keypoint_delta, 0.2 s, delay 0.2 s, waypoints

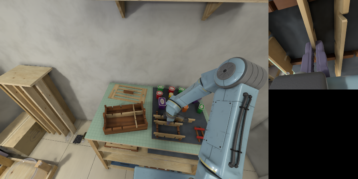R 230 692 421, 0 100 0, 13 0 99, 5. Camera 740, 0 68 73, 100 0 0

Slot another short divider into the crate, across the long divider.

R501479500499499505497499496
